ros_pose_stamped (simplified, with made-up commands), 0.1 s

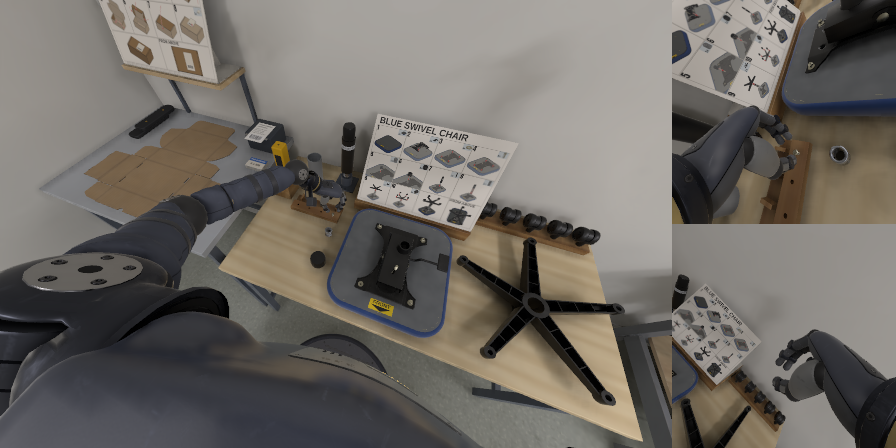R 510 -385 533, 32 11 -94, 88 32 34, 17, tips 15 31 124, 23 62 125, 6 63 125, -10 40 66, -21 39 60. L 581 215 67, 0 0 -100, -62 79 0, 24, tips 15 -27 124, 24 -66 126, 7 -66 125, -10 -40 66, -22 -39 59. Base. Head 21 57. Camera 116 25 728, 51 20 -84, 36 -93 0
right_pose: {position: {x: 0.5099, y: -0.3846, z: 0.5330}, orientation: {x: 0.566, y: 0.806, z: 0.142, w: 0.101}}
right_gripper: {position: 0.0166}
right_thumb: {thumb_x: 0.0149, thumb_y: 0.0311, thumb_z: 0.1242}
right_index: {index_x: 0.0234, index_y: 0.0623, index_z: 0.1251}
right_middle: {middle_x: 0.0064, middle_y: 0.0630, middle_z: 0.1253}
right_ring: {ring_x: -0.0098, ring_y: 0.0401, ring_z: 0.0662}
right_little: {little_x: -0.0215, little_y: 0.0391, little_z: 0.0597}
left_pose: {position: {x: 0.5810, y: 0.2150, z: 0.0672}, orientation: {x: 0.326, y: -0.945, z: 0.002, w: 0.003}}
left_gripper: {position: 0.0238}
left_thumb: {thumb_x: 0.0151, thumb_y: -0.0273, thumb_z: 0.1244}
left_index: {index_x: 0.0239, index_y: -0.0660, index_z: 0.1256}
left_middle: {middle_x: 0.0067, middle_y: -0.0662, middle_z: 0.1252}
left_ring: {ring_x: -0.0097, ring_y: -0.0403, ring_z: 0.0658}
left_little: {little_x: -0.0217, little_y: -0.0393, little_z: 0.0593}
base: {forward: 0.0000, left: 0.0000, turn_left: 0.000}
head: {pan: 0.365, tilt: 0.990}

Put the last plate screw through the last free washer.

right_pose: {position: {x: 0.5099, y: -0.3849, z: 0.5329}, orientation: {x: 0.566, y: 0.806, z: 0.141, w: 0.100}}
right_gripper: {position: 0.0168}
right_thumb: {thumb_x: 0.0149, thumb_y: 0.0308, thumb_z: 0.1243}
right_index: {index_x: 0.0234, index_y: 0.0621, index_z: 0.1251}
right_middle: {middle_x: 0.0064, middle_y: 0.0626, middle_z: 0.1253}
right_ring: {ring_x: -0.0098, ring_y: 0.0400, ring_z: 0.0662}
right_little: {little_x: -0.0213, little_y: 0.0391, little_z: 0.0598}
left_pose: {position: {x: 0.5814, y: 0.2172, z: 0.0594}, orientation: {x: 0.333, y: -0.943, z: 0.001, w: -0.001}}
left_gripper: {position: 0.0234}
left_thumb: {thumb_x: 0.0153, thumb_y: -0.0273, thumb_z: 0.1244}
left_index: {index_x: 0.0238, index_y: -0.0661, index_z: 0.1256}
left_middle: {middle_x: 0.0066, middle_y: -0.0663, middle_z: 0.1251}
left_little: {little_x: -0.0213, little_y: -0.0394, little_z: 0.0588}
head: {pan: 0.362, tilt: 0.989}
